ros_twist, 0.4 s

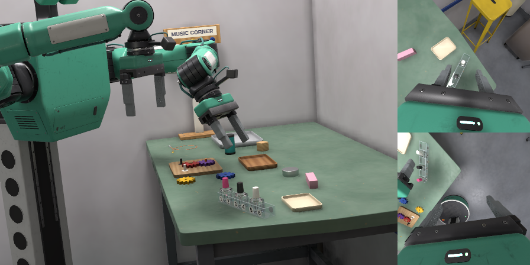R 631 -304 305, 0 0 -100, 0 -100 0, 110. L 757 -111 186, 55 -7 -83, -16 -99 -2, 60. Camera 1452 -1413 502, -52 84 -19, 86 51 -8

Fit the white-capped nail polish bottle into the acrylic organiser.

finished: true
